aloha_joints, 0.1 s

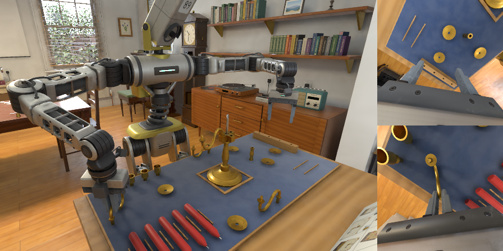R joints 75 68 -95 96 -92 75 -114, 404 -356 885, -9 6 -99, 61 79 -1, 9. L joints 94 71 -94 100 -89 90 -33, 425 376 1013, 0 0 -100, -88 -48 0, 77. Torso joints 464. Base. Camera 941 -453 1316, -78 52 -35, 56 83 -1
[1.641, 1.246, -1.643, 1.753, -1.551, 1.562, -0.569, 0.70, 1.317, 1.181, -1.661, 1.682, -1.602, 1.308, -1.983, 0.08, 0.464, 0.000, 0.000, 0.000]

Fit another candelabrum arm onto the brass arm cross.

[1.641, 1.246, -1.643, 1.753, -1.551, 1.562, -0.570, 0.70, 1.349, 1.195, -1.641, 1.711, -1.589, 1.357, -1.969, 0.00, 0.464, 0.000, 0.000, 0.000]
